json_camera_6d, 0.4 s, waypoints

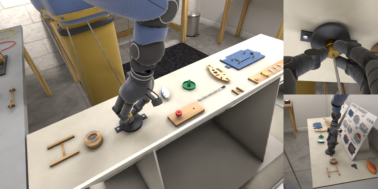R -37 65 585, -19 64 74, -74 40 -54, 8, tips 0 -15 176, 15 14 177, -15 16 177. Base. Camera 484, -10 -74 -66
{"arm": {"position": [-0.037, 0.065, 0.585], "rotation": [0.643, 0.654, -0.399, -0.741, 0.400, -0.539], "gripper": 0.008, "thumb": [0.000, -0.015, 0.176], "index": [0.015, 0.014, 0.177], "middle": [-0.015, 0.016, 0.177]}, "base": [0.000, 0.000, 0.000]}

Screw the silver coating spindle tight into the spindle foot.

{"arm": {"position": [-0.040, 0.067, 0.582], "rotation": [-0.188, 0.847, -0.497, -0.982, -0.148, 0.119], "gripper": 0.000, "thumb": [0.000, 0.008, 0.165], "index": [0.015, -0.004, 0.170], "middle": [-0.015, -0.002, 0.170]}, "base": [0.000, 0.000, 0.000]}
